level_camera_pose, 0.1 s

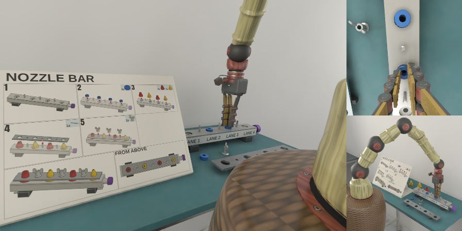R 244 201 726, 0 100 0, -46 0 89, 13. Base. Camera 289, 1 25 97, 100 -6 0
R561550432500600500454500589013 B500500500

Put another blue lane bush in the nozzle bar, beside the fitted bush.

R557543431500600500455500589042
